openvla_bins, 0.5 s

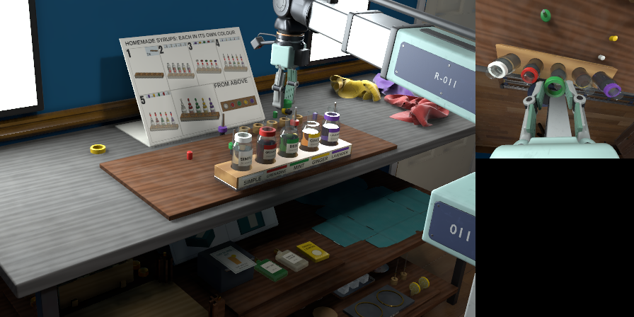R 111 -142 1375, -6 92 39, 61 -28 74, 37. Base. Camera 588, 5 -92 -39

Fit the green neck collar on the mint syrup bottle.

131 132 131 128 128 128 74 128 128 128
